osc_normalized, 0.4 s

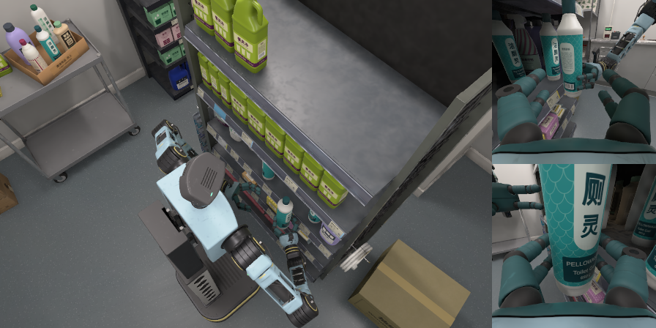R 349 -136 69, 46 89 -1, 89 -46 0, 56, tips 19 -36 130, 19 37 131, -19 35 131, -19 -36 131. L 285 2 136, 40 -92 0, -92 -40 0, 81, tips 19 48 131, 19 -48 131, -19 -48 131, -19 48 131. Base. Camera -105 -503 1655, 28 39 -88, 78 -63 -3

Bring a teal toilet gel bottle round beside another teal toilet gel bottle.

[0.220, 0.031, 0.003, -0.002, -0.002, -0.452, 0.25, 0.000, 0.000, 0.000, 0.000, 0.000, 0.000, 0.000, 0.000, 0.000, 0.000, 0.000, 0.000, 0.001, 0.238, -0.112, -0.001, -0.002, 0.432, -0.45, 0.000, 0.000, 0.000, 0.000, 0.000, 0.000, 0.000, 0.000, 0.000, 0.000, 0.000, 0.000, 0.000, 0.000, 0.000]
